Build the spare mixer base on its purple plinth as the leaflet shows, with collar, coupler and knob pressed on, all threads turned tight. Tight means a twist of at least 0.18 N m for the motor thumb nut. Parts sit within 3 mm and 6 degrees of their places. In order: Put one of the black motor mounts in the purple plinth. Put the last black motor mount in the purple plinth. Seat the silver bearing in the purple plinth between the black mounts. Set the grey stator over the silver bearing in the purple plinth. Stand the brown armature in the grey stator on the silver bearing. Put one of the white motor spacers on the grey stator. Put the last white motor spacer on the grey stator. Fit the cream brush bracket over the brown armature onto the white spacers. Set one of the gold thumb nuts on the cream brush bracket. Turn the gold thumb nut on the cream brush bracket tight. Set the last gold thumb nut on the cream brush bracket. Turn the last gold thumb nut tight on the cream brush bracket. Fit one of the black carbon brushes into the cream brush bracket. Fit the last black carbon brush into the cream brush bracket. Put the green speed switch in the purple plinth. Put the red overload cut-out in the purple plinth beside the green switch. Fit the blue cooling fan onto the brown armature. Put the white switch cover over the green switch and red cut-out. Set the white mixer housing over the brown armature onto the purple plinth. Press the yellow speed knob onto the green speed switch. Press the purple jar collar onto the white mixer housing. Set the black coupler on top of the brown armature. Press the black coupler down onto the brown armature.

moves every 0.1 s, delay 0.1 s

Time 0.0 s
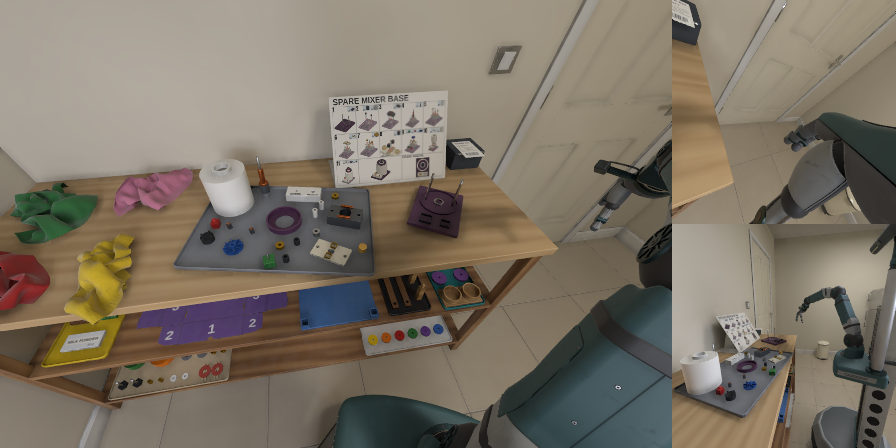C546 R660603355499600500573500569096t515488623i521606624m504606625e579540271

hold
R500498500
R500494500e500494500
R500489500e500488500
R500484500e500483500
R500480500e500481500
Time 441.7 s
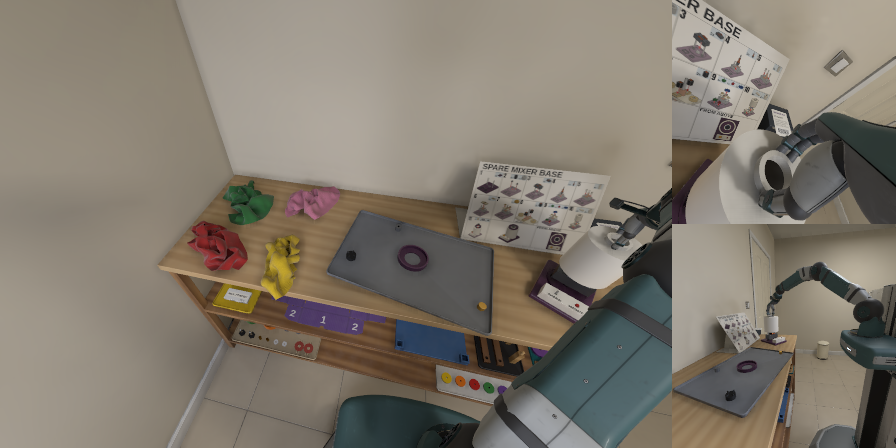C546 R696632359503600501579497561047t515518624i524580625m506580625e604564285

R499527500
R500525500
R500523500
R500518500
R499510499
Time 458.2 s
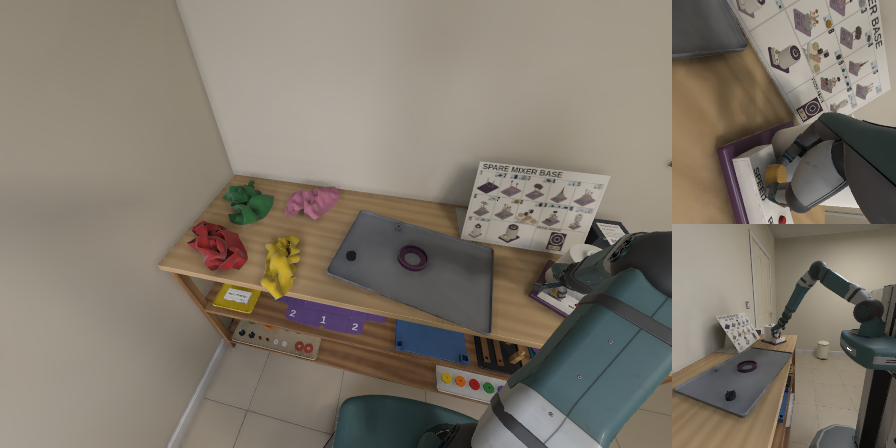C546 R674677347536592486539499592012t513528624i515564625m507545563e602563287

Rt502496500m500499504
Rt502498500m500498508
Rt501501500m500500506
Ri500499500m500500503
Ri500499500m500500502
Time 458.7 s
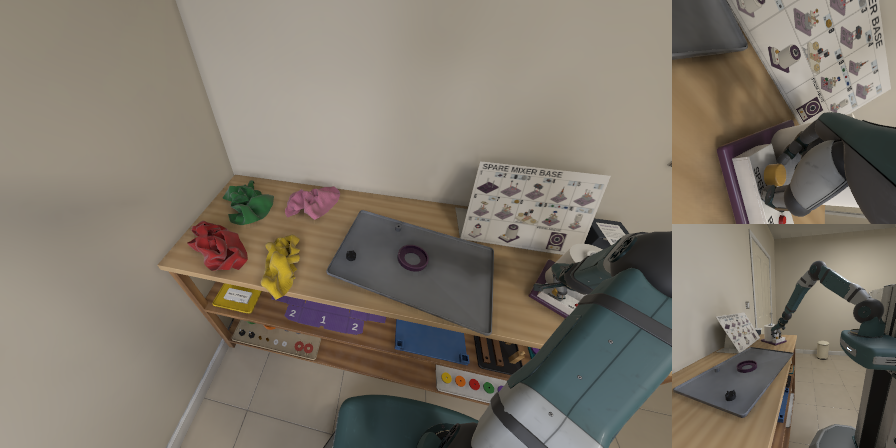C546 R674677347536592486539499592017t515524624i515570625m507543571e602563287

Rm500500502
Rm500500502
R500498500m500501502
R500487500
R500473500
R500461500
R500455500
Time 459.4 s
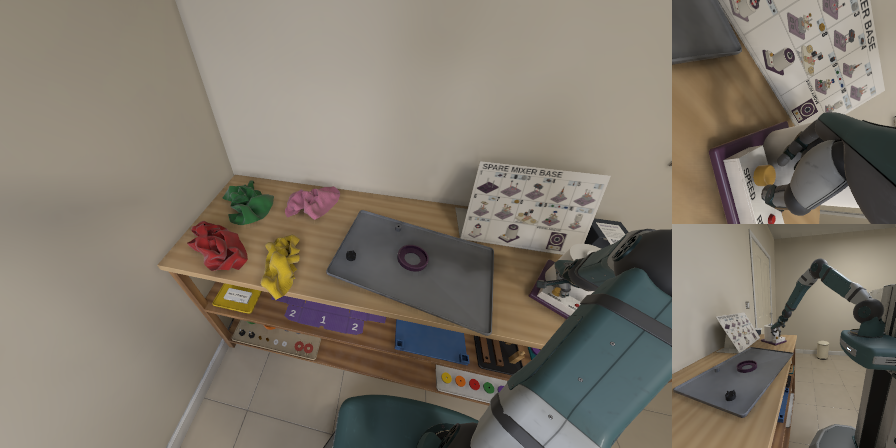C546 R674671347536592486539499592016t515525624i515569625m507544574e599560285

R500457500
R500465500
R500481500
R500494500
hold
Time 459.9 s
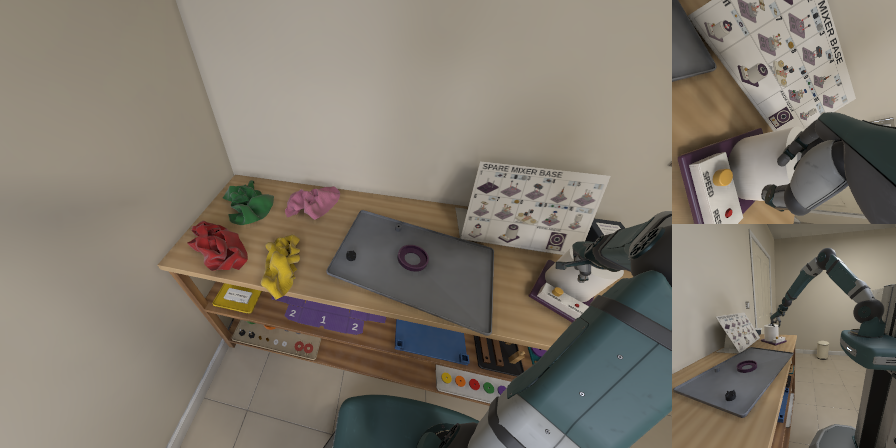C546 R674652347536592486539499592016t515525624i515569625m507544574e593551280

hold
hold
Rt500493502i499510500m499501505
Rt499473501i500531497m498512524
Rt499456493i501546489m497546539
Rt501450482i505546483m497576528
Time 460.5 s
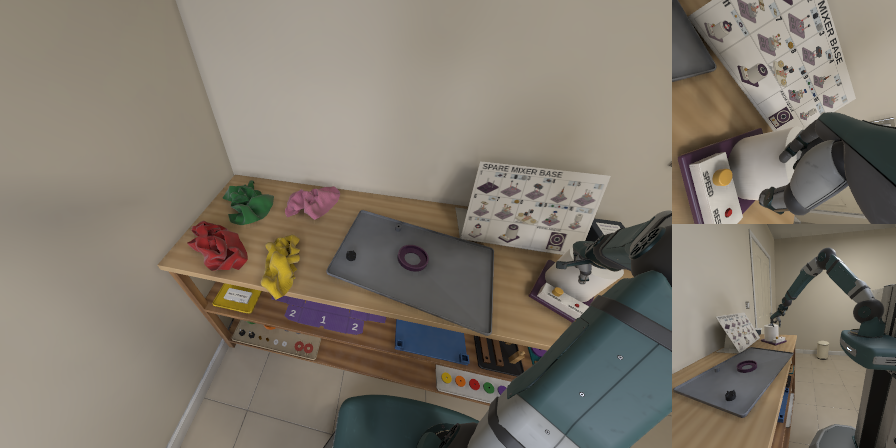C546 R674652347535592486539499592034t515515626i515582626m506546583e593551280

Rt500465482i505527487m498572507
Ri504515491m501543493
Rt500493493i502506496
Rt501498497
R498501501t501503503i501495504m500494505
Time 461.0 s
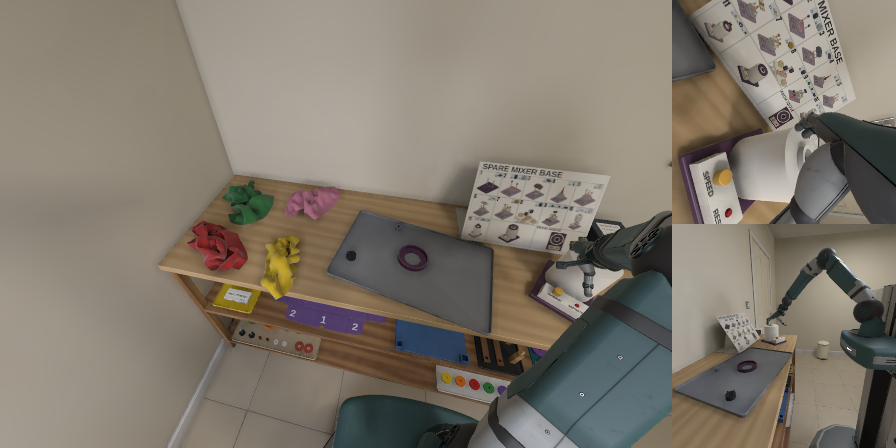C546 R674652347535592486539499592096t514465608i520628609m503628609e593551280

R489503505501499501500t500511509i500490509m500489509
R478505509502499502500t500509507i500495503m500497501
R466507513502499503500t500499500i500496503m500496503
R458510517503498505500t500499500i500497502m500497503
R455511519503498505500t500501500
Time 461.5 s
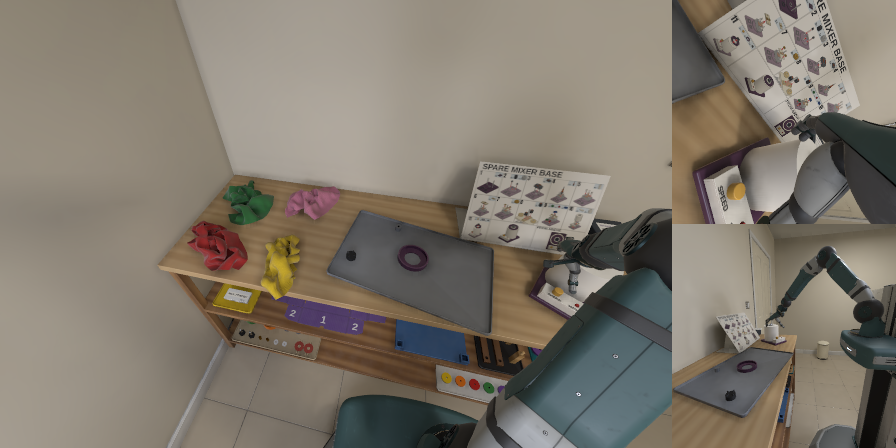C546 R666654351533594488538498593096t515472613i521622613m504623614e590550281

R455510519503498505500t500503502
R454510518503498505500t500503502
R454511519502498505500t500502501
R454511519502497505500t500502501i500498501m500499500
R454511520502497505500t500512505i500489504m500494501
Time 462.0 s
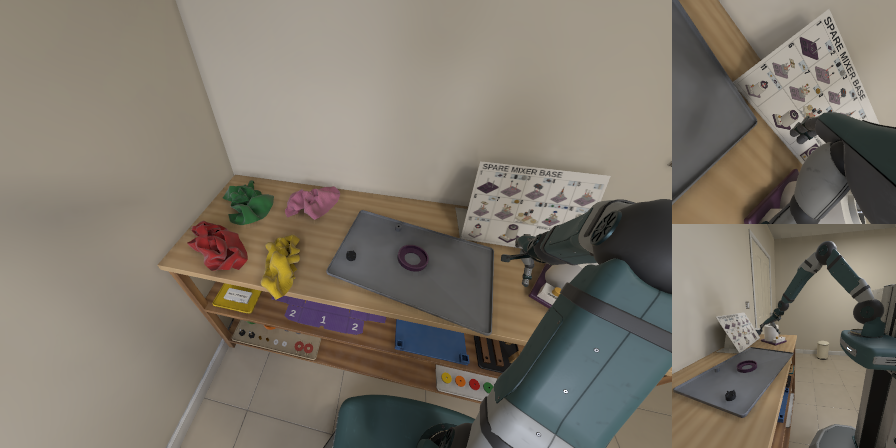C546 R641660361525597494534497594096t515474615i521619616m504619618e582548285

R454510520502497506500t499500500i501500500m500500499
R453511519502497506500t500497499i500504499
R454511519502497505500i500506498
R454511519501497505500m500501500
R454511519501497506500
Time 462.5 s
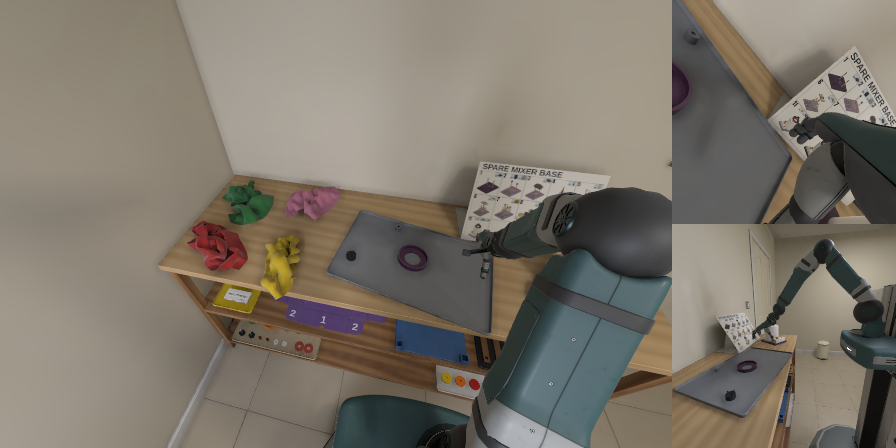C546 R619665370517599499530496595096t515476616i521618617m504618617e576549290

R453510519501497506500
R453510519501497505500
R454511519501497505500
R457511518501497505500
R461512516500498505500
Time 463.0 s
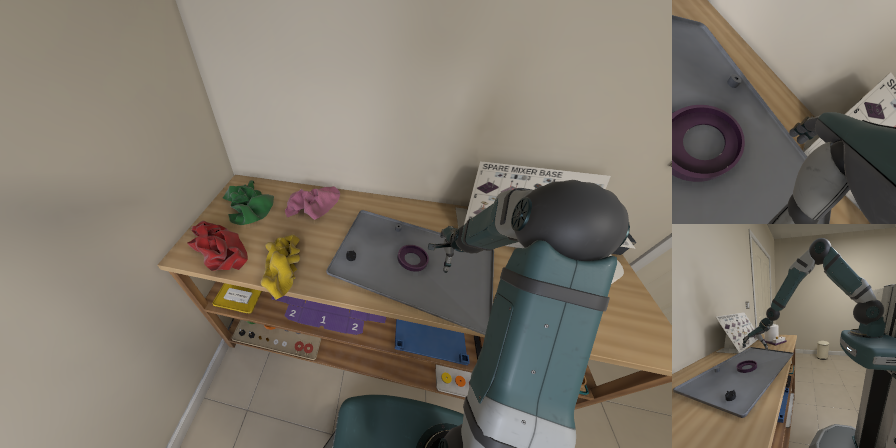C546 R592672381506600501524497597096t515475616i521619616m504619617e568552298

R470513512500498504500
R480513508
R490508505
R496503501
hold
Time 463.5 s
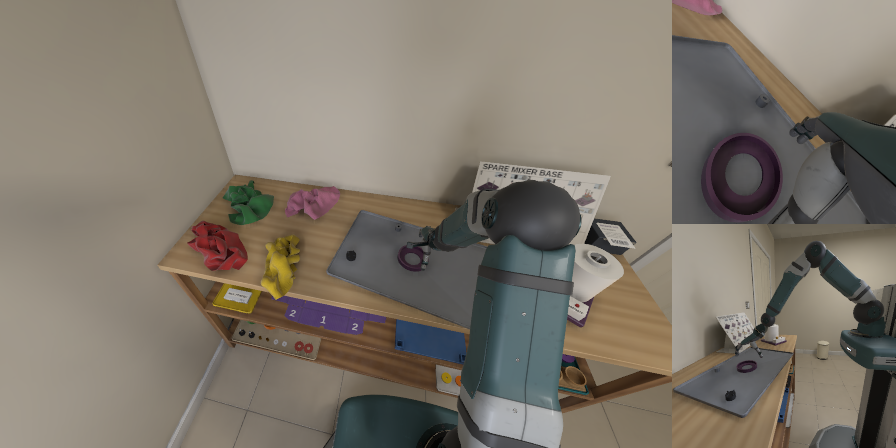C546 R579678387501600501521499598096t515475616i521619616m504619617e564557304

hold
R495506503500499500500
R490513505500498500500
R489518506500498500500
R491518505
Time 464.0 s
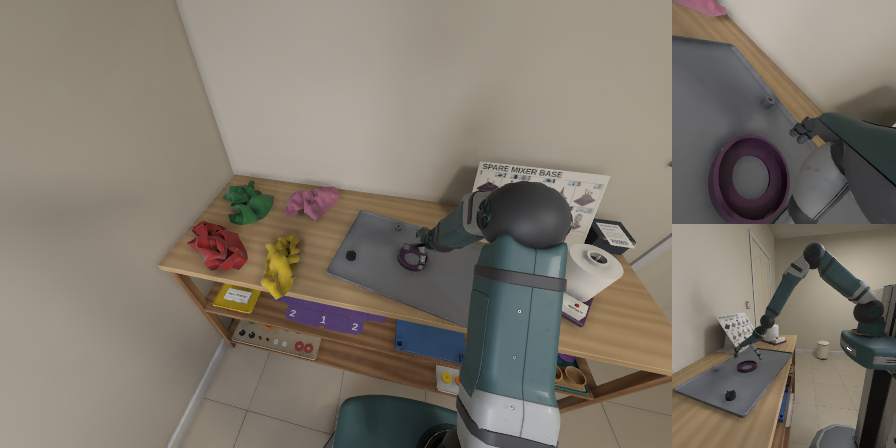C546 R576681388500600501520499598096t515475616i521619616m504619617e563558306

R494516503501499500500
R497512501
R499507500
hold
hold
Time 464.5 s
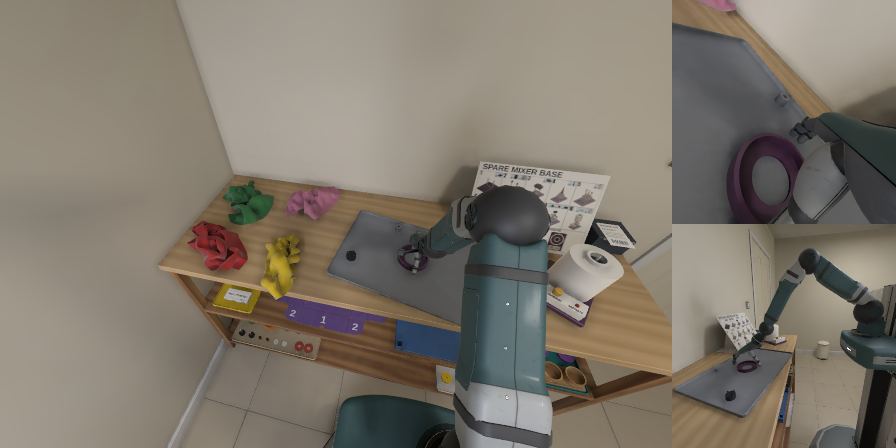C546 R574688389500600502518498598096t515475616i521619616m504619617e563563310

hold
Rt500505503i500494504m500496503
hold
Rt500505502i500493504m500496503
Ri500493504m500495503
Rt500502501i500494503m500495503
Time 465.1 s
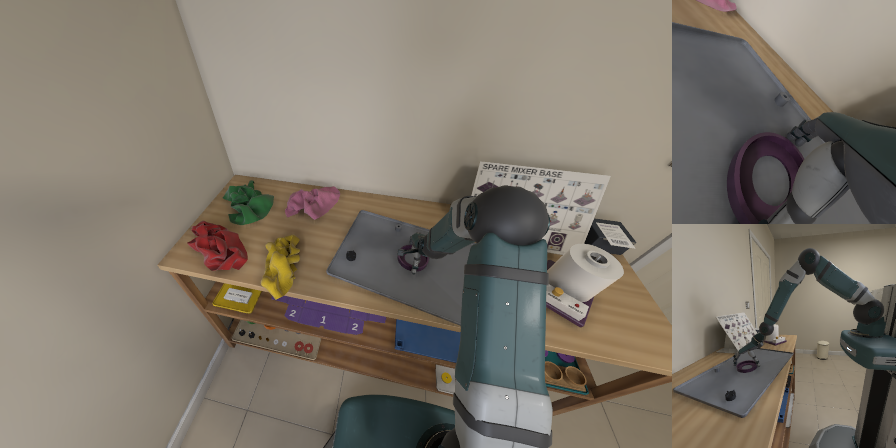C546 R574688389500600502518498598096t515479618i521613620m504615620e563563310

Rt500501501i500493503m500495503
Rt500502501i500494502m500495502
Rt500504502m500495502
Rt500504502i500502499m500496501
Rt500499500i500503499m500497501
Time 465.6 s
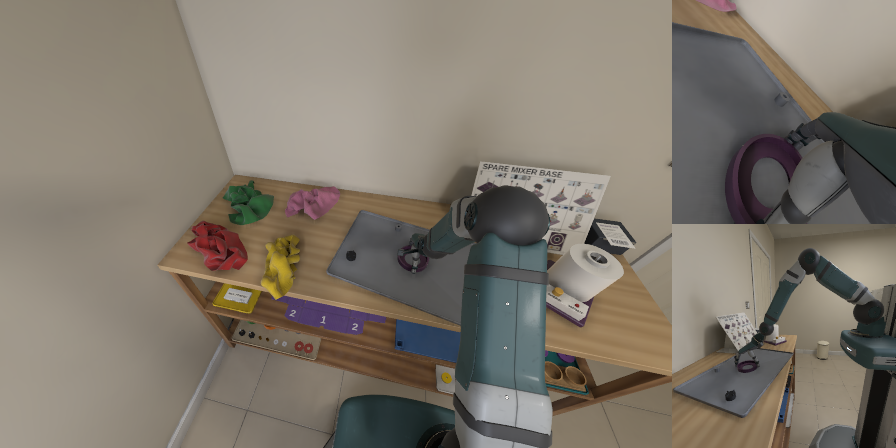C546 R574688389500600502518498598096t515482620i521605624m504606624e563563310

Rm500494501
Rm500494501
Rm500499500
Rt500512504i500494502m500498500
Rt500523505i500488503m500495500
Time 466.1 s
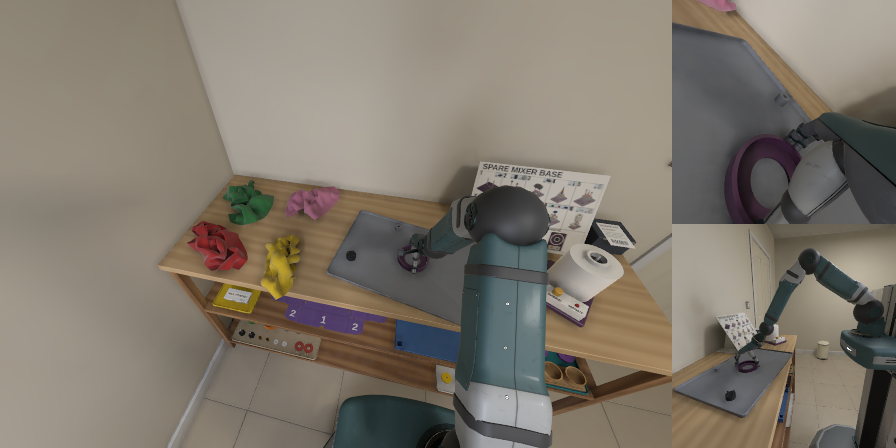C546 R574688389500600502518498598096t515481620i521607623m504602625e563563310

Rt500529505i500483504m500490501
Rm500488501
Rt500523504i499482504m500486501
R500500501500500500500
hold
R500501500
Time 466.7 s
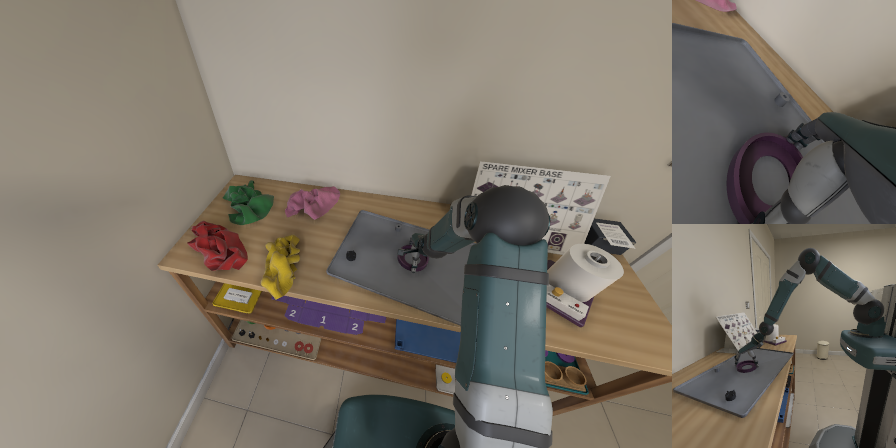C546 R574688389500600502518498598096t515486622i521605624m504604625e563563310

hold
R502499499
R510492497500502500500
R521483495500504500500
R534477492501507500500
R545477489500509500500
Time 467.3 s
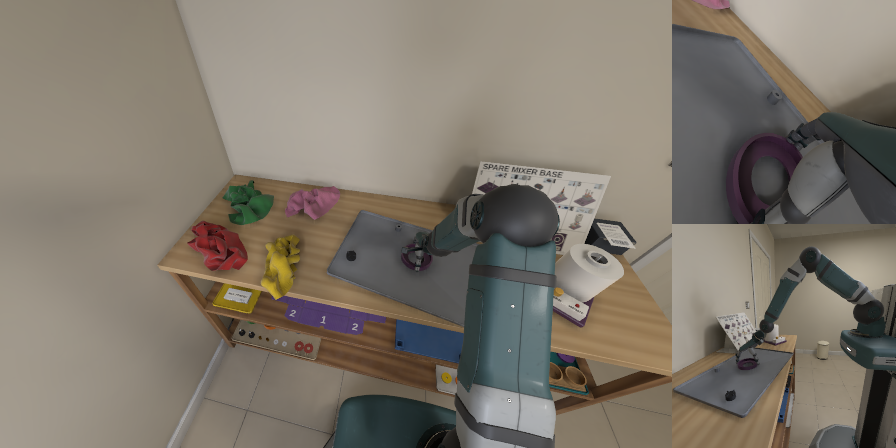C546 R576685388500600501520499598096t516486622i521605624m504604625e564561307

R550478489500510500500t499523503
R551478489500510500500
R551478488500510500500
R551478487500510500500
R552478487500509500500
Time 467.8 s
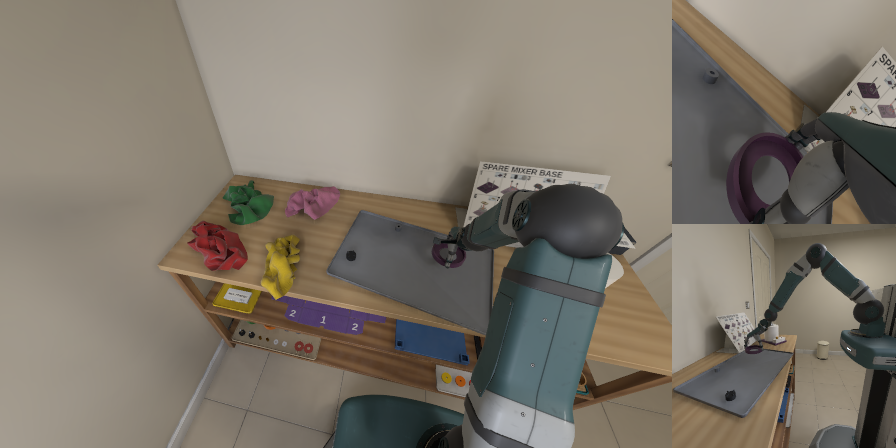C546 R603672382500600502539498592096t516487622i521606624m504605625e573555299

R552479487499509500500t498521503i500481504m501485501
R551479488500509500500
R551479488500509500500
R552479487500509500500
R552478487500509500500
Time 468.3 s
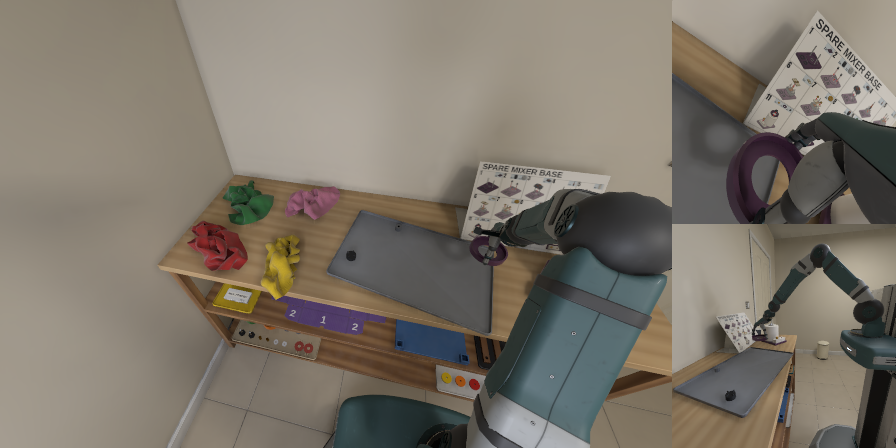C546 R630661376500600501554499584096t516487622i521606624m504605625e581552292

R551478487500508500500
R550479487500508499500
R551479487500508499500
R551479487500508500500t498520503
R550479488500508500500
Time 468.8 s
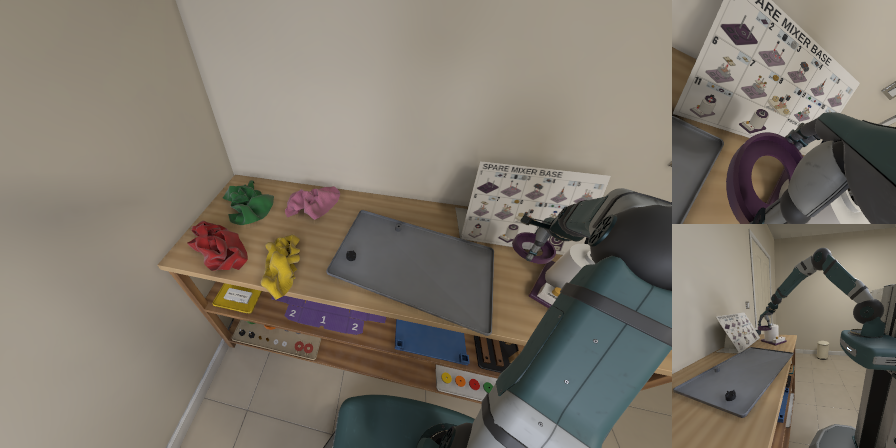C546 R657649369500600501567499574096t516487622i521606624m504605625e589553287

R550479488500507500500
R551478487500507499500
R550480487500507499500
R547489487500506500500
R542499489500505500500
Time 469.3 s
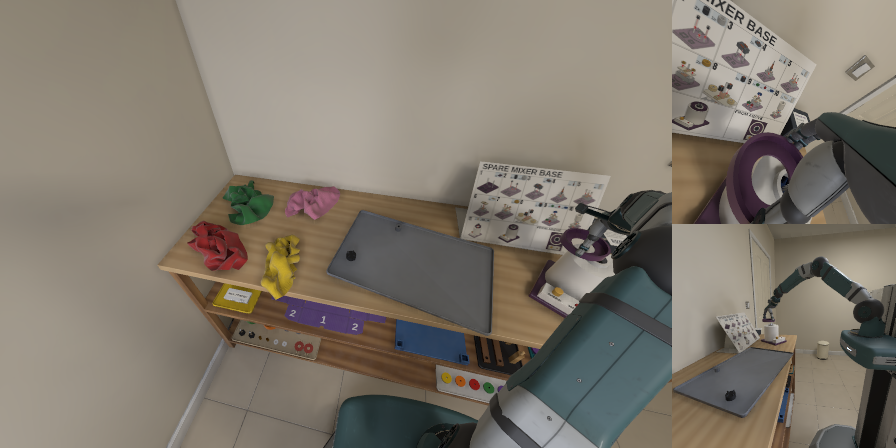C546 R681638363500600501576499565096t515487622i521606624m504605625e600560286

R528510493500503499500
R513517496501502499500
R504513498t498519503i499481504
R501505499500500500500
hold
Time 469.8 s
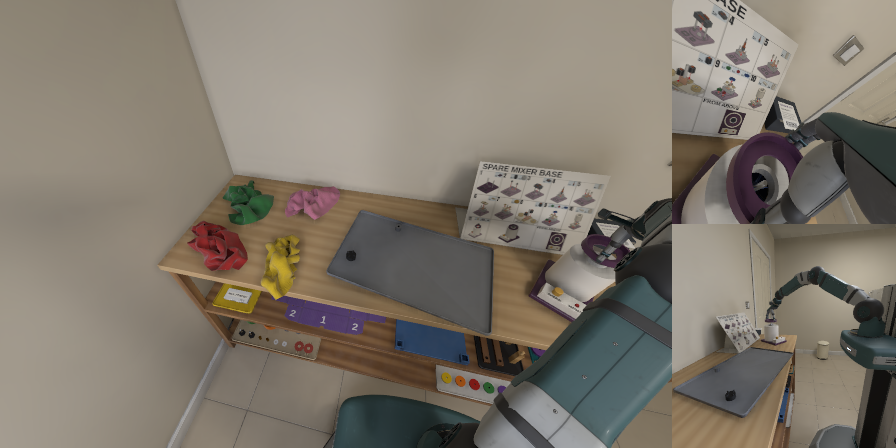C546 R697642360500600501580499560096t515487622i521606624m504604625e607568287

hold
hold
R500502500
R500504499
R499506499500501501500
R499505499
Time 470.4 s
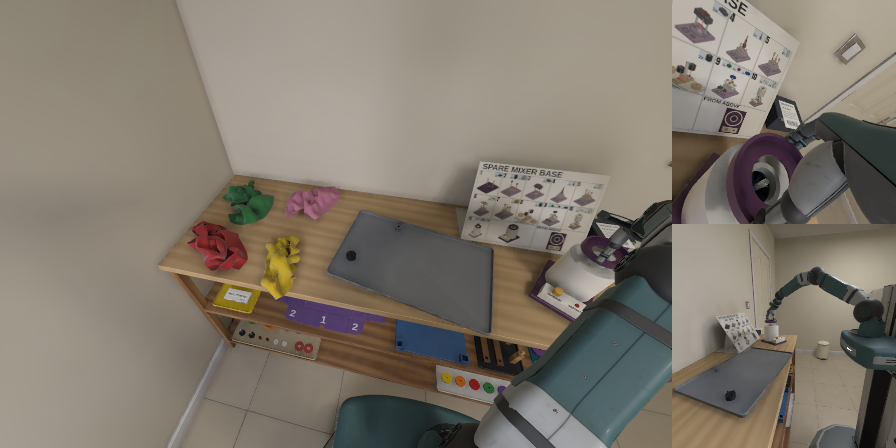C546 R697643359500600501580499560096t515487622i521606624m504604625e607569287

R500505499
R500504499
R500504500t498518503i500480504m500485501
R500504500
R500505500
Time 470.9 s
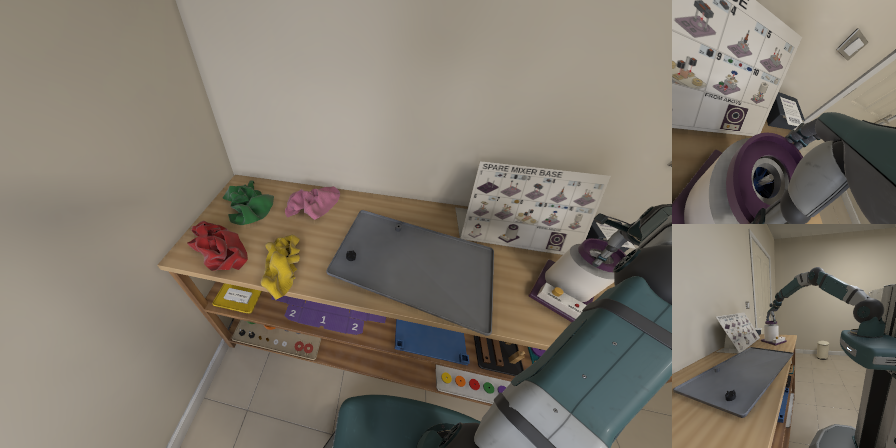C546 R696645359499600501581500559096t515487622i521606624m504604625e608569287

R500505500
R500505500
R500505500
R500505500
R500504500
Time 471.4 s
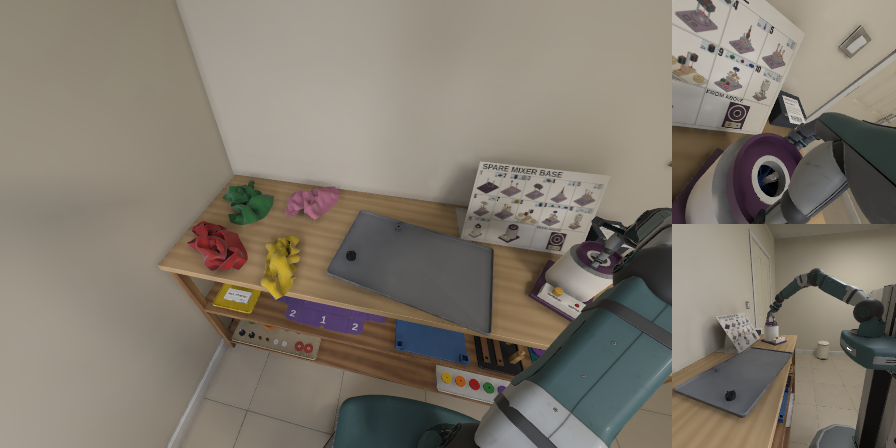C546 R696648359499600501581500559096t515486622i522605624m504604625e608570287

hold
hold
hold
R500503500t499531503i499472504m500480501
R500507500t500538503i498467504m500478501
R500509500t500539503
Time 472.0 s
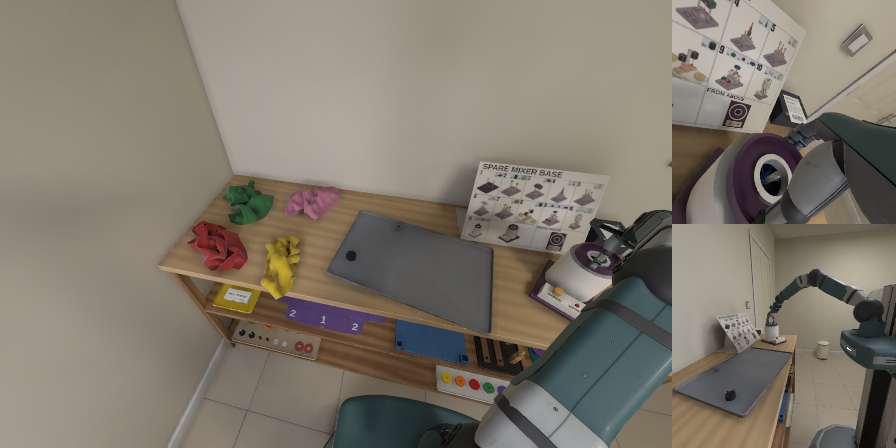C546 R697650359499600501581500559096t515486622i522605624m504604625e608571288

R499512500
R499516499
R499518499t502548501i499471503m500482500
hold
R500518499
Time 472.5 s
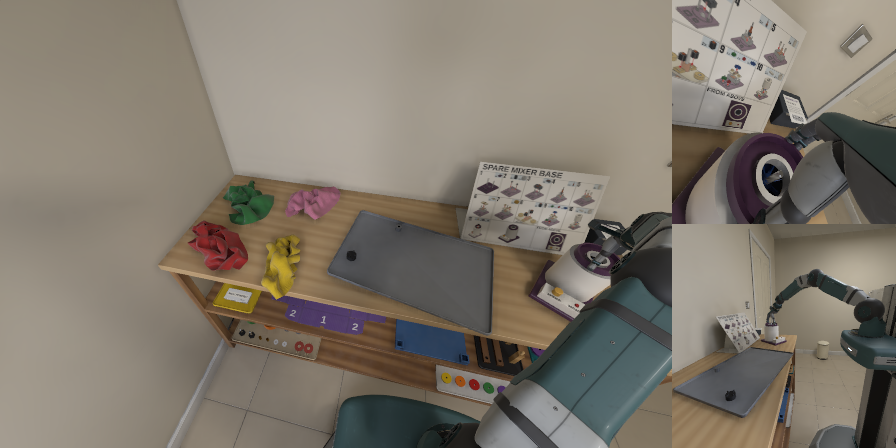C546 R697651360500600502581499559096t515486622i521605624m504603626e610572289

hold
hold
R501513500
R500507500
R501503500
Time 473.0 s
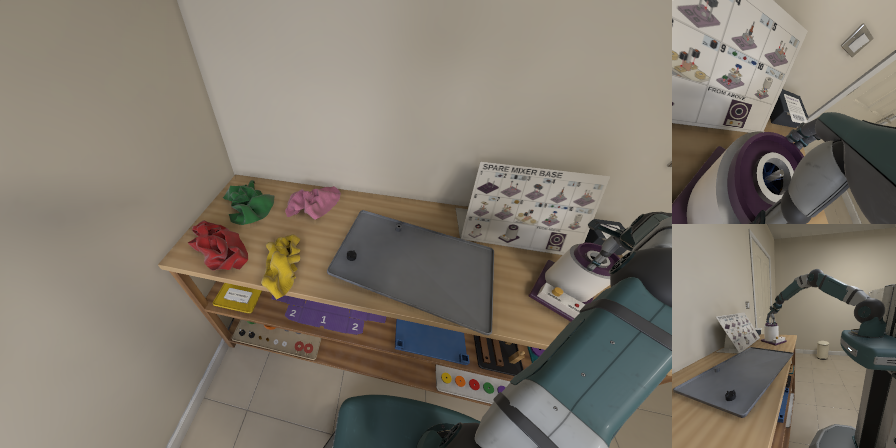C546 R697651360500600501581499559096t515488623i521606624m504605625e610572289

R501499500
R500498500
hold
hold
hold
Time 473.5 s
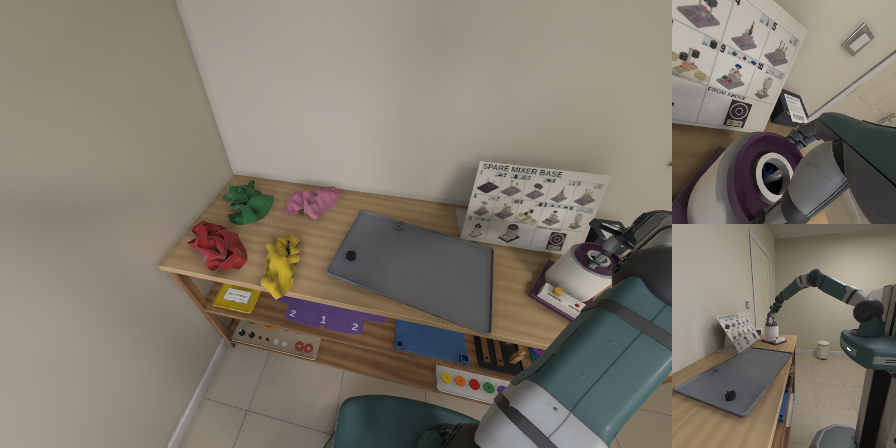C546 R696650359499600501581500559096t516488623i521606624m504605625e608571288

Rt499533503i500477504m500485501
Rt500512502i500492502m500495500
R500499500t500499500i500501499m500501500
Rt500497499i500503498m500503499
Rt500496499i500504498m500504499
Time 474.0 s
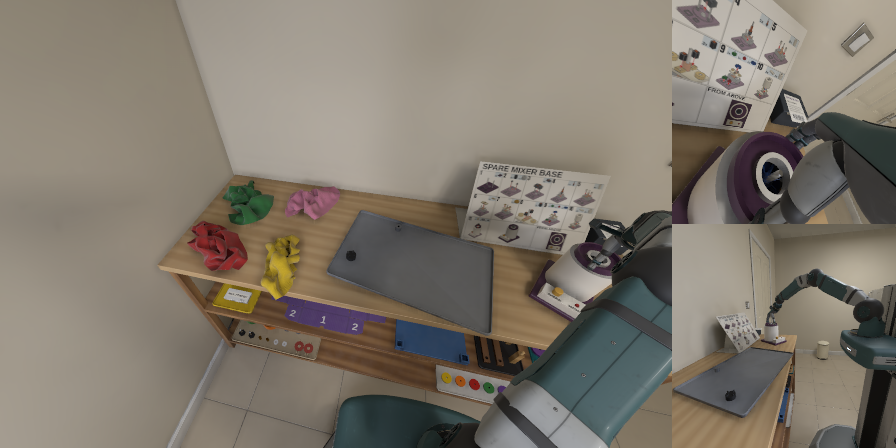C546 R696650359499600501581500559096t516486622i521608623m504607625e608571288

Rt499492496i500510494m500508496
Rt499496497i500506497m500504498
Ri500500501
Rt500502501i500496503
hold
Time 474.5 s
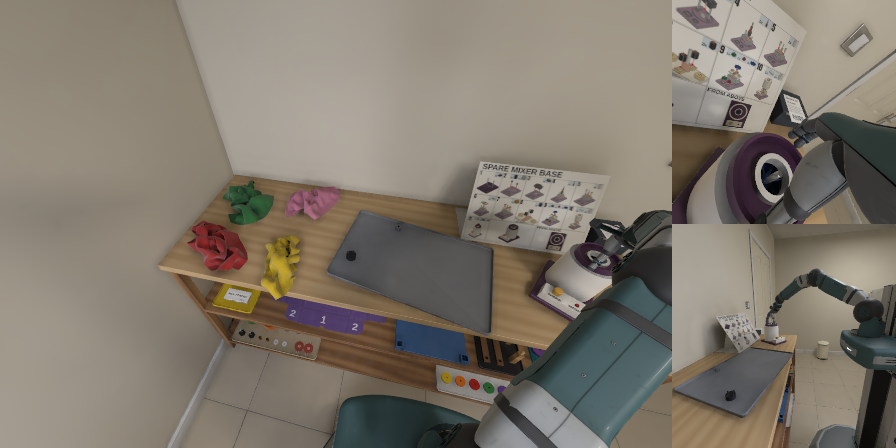C546 R696650359499600501581500559096t515480620i521614620m504612622e608571288

Rt500501500
hold
Rt500501500
R500499500
R500493500
R500487500
R500483500
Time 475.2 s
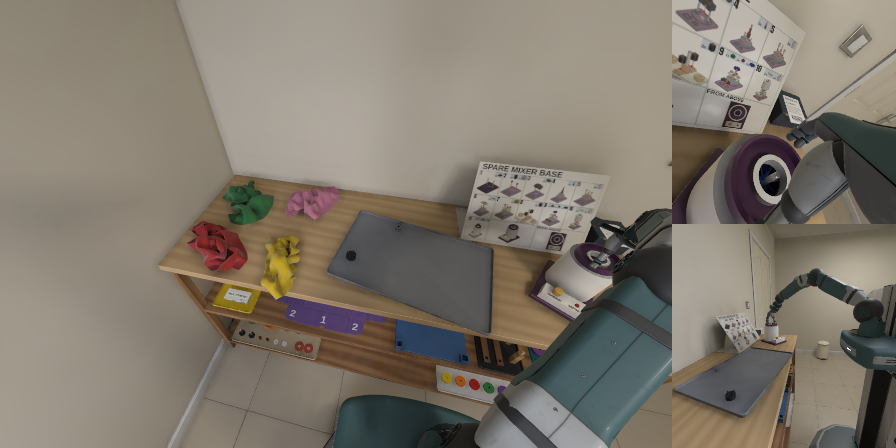C546 R696649359499600501581500559096t515482620i521612621m504612622e608570287

R500483500
R500489500
hold
hold
hold
hold
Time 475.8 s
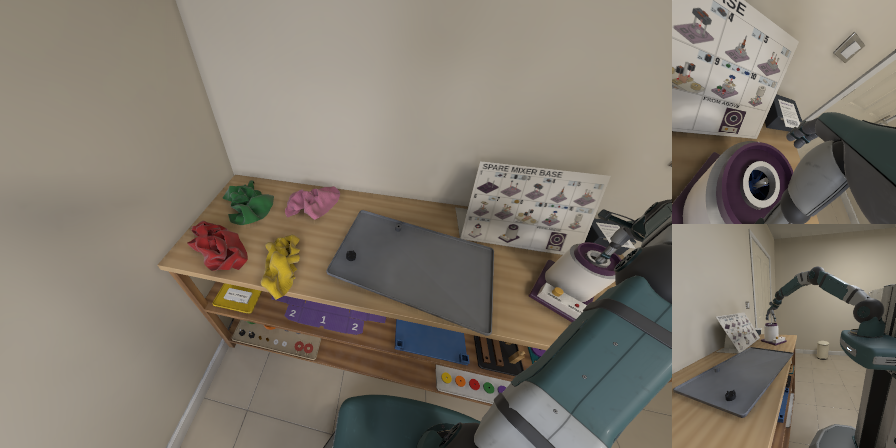C546 R696642359499600501581500559096t515482620i521612621m504612622e607569287

Rt500501501i501498501m501499501
Rt500503502i502496502m502497502
Rt500505503i503495503m502495503
Rt500505502m502495502
hold
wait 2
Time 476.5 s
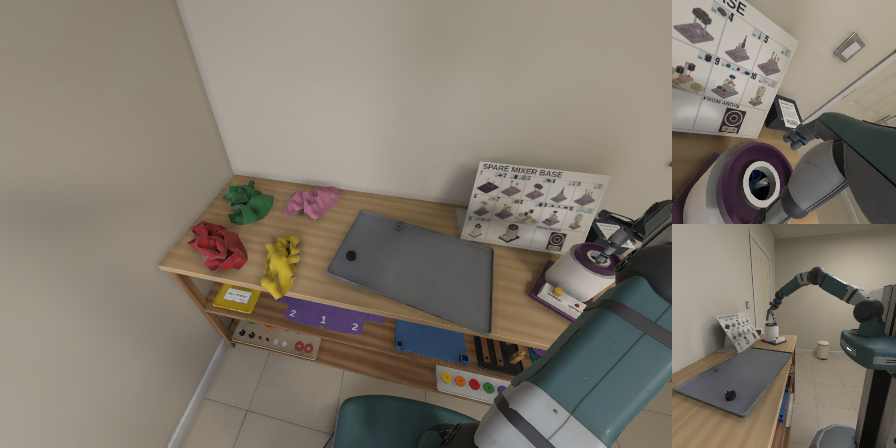C546 R696642359499600501581500559096t515488623i524606624m507606625e607569287

hold
R491492501500499500500t500517501i500488501m500487500
R480486503500497500500
R464491506500496500500t500514500i500488500m500488500
R453502508500494500500t500512500i500489500m500488500
R449508509500493500500t500506500i500488500m500488500
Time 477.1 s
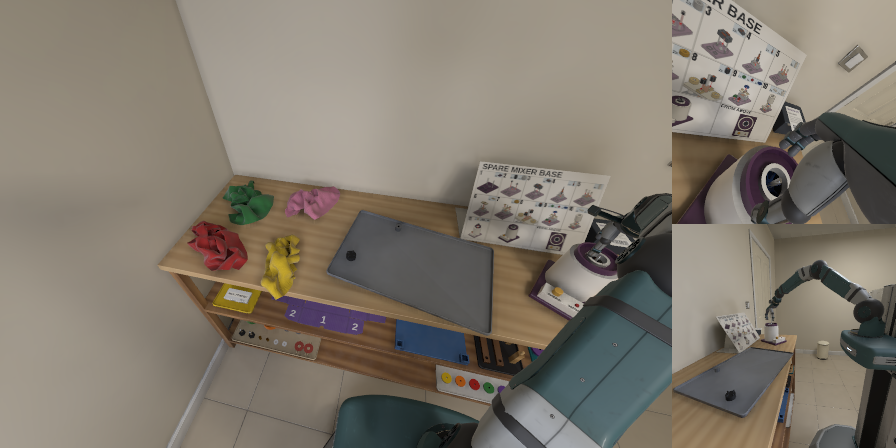C546 R688639361500600501579500562074t515504624i524593625m507594625e602562286

R448510510500493500500t500506500i500490500m500489500
R448511510500493500500t500504500i500495500m500495500
R447511510500492500500t500504500m500499500
R447511510500492500500t501518498i499492499m500493498
R448511510500492501500t500505500i500497500m500497500
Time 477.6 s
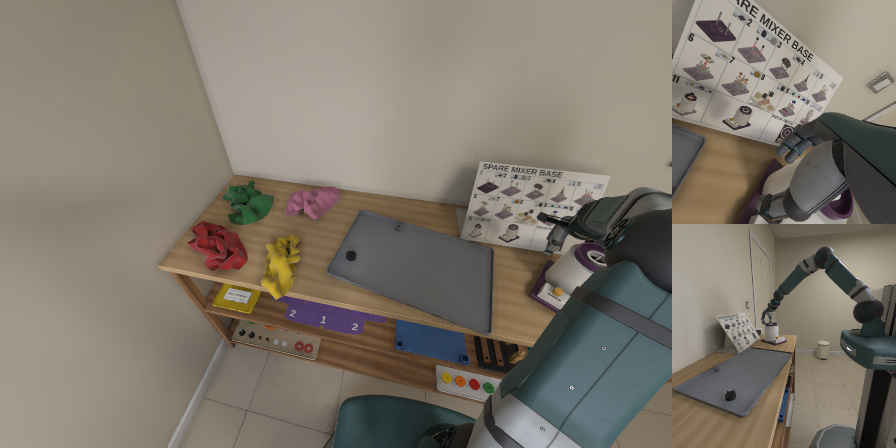C546 R660644365501600502569498572052t515513624i524580625m507580625e589551284

R448512510500492501500t500496500i500501500m500501500
R447511510500491500500m500503501
R447511510500491500500
R447511510500491500500
R447511511500490500500
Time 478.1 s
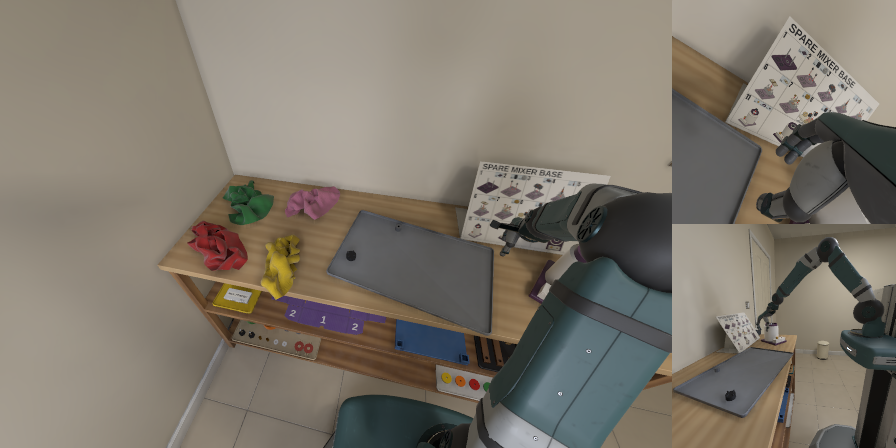C546 R630651371501600502555498583050t515514624i524579625m507579625e578546285

R447511511500490500500
R446511510500490501500
R447511510500490501500
R447511510500490500500
R447511510500490500500
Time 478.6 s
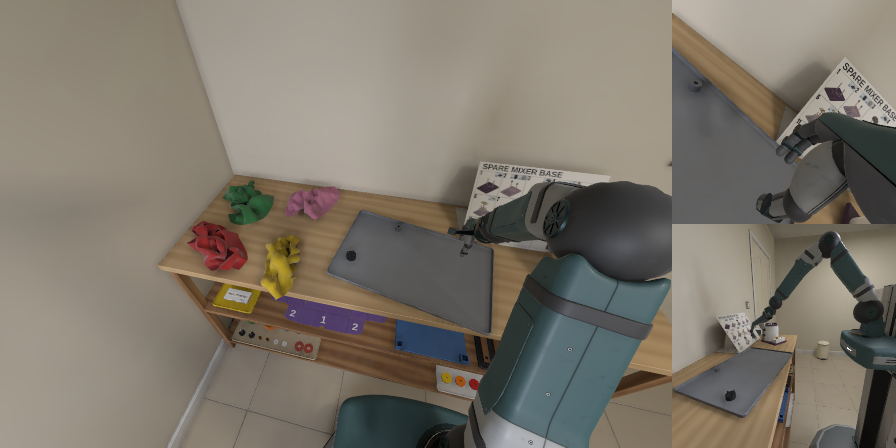C546 R602657376501600502539498592050t515514624i524579625m507579625e570545287

R446511510500489500500
R446511510500489500500
R446512509500489500500
R446512509500490501500
R446511510501490501500
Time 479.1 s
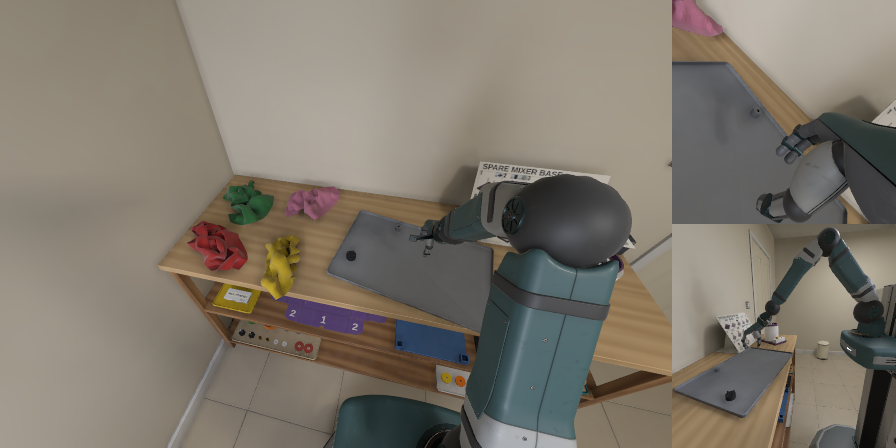C546 R574663381501600502519498598050t515514624i524579625m507579625e561546292

R446510510501489500500
R446511509500489500500
R446511509500489500500
R446511509501490500500
R446511509501490501500
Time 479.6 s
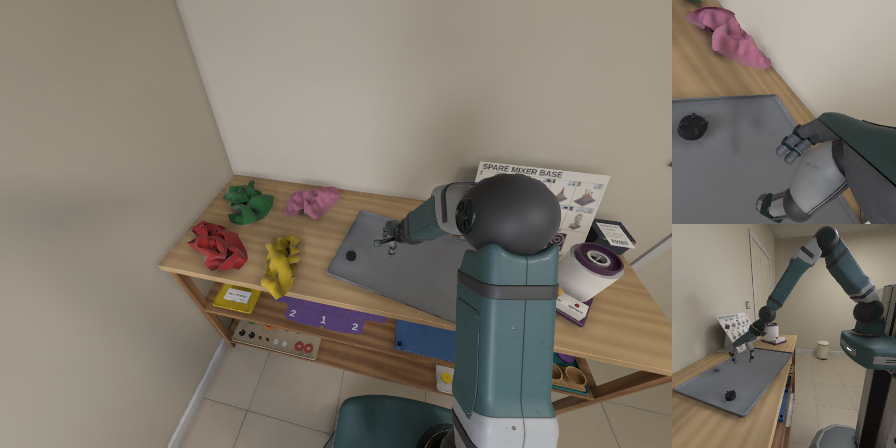C546 R546669386500600503498497600050t515514624i524579625m507579625e551550298

R449511508500491500500
R454512507500491500500
R464513505501494500500
R476513503501496501500
R487509501
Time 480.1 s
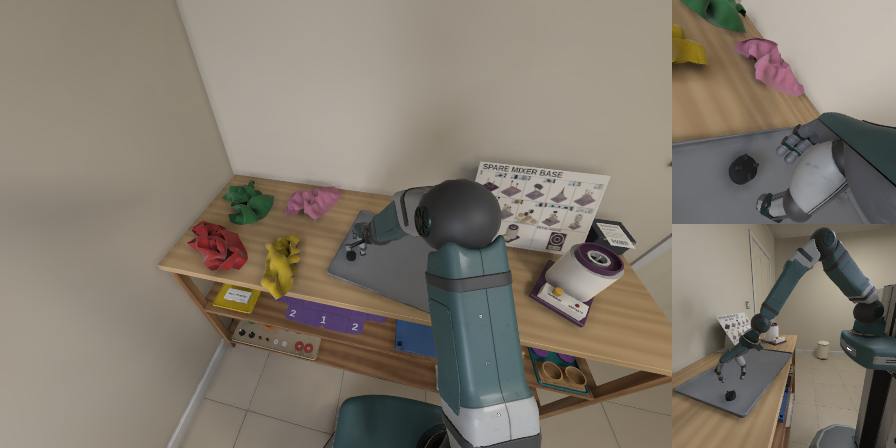C546 R523676390500600503484497599050t515514624i524579625m507579625e541556304

hold
R499500500500500500500
hold
R499501500
R496506501500499500500
R493513502
